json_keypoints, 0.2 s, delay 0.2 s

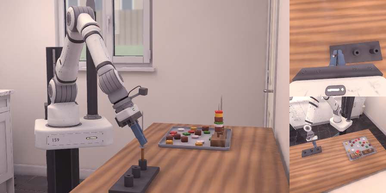R 656 226 115, 23 43 -87, 87 -49 -1, 3. Base. Camera 1973 -103 432, -96 25 -12, 25 97 0
{"arm": {"points": [628.2, 174.4, 219.2, 646.2, 231.7, 114.7, 666.4, 220.5, 114.5]}, "base": [0.0, 0.0, 0.000]}

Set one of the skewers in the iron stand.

{"arm": {"points": [628.2, 173.9, 191.9, 647.6, 230.5, 87.4, 665.1, 220.8, 87.3]}, "base": [0.3, 0.0, 0.000]}
